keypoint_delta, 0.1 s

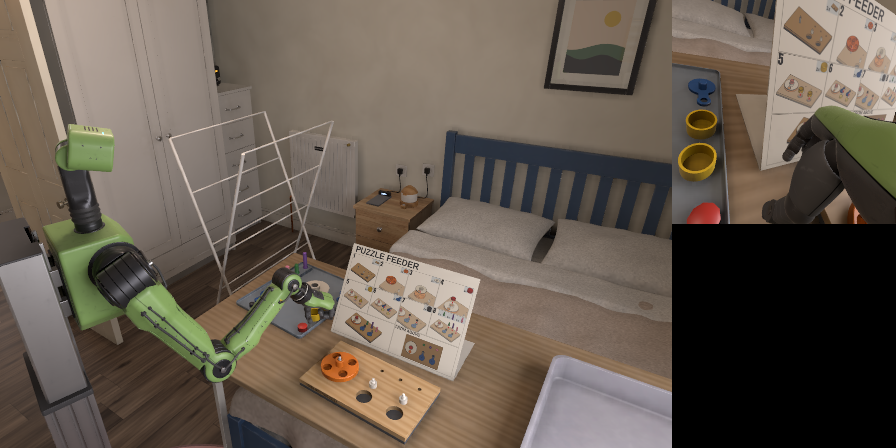R -65 914 1197, -4 98 17, 97 0 26, 33, tips 15 13 125, 15 80 125, 6 44 74, -10 40 66. Base. Camera 995, -1 44 90, 100 2 0

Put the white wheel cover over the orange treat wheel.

R492503549495500494490500508t500500500i500500500m500500499r500500500 B500500500
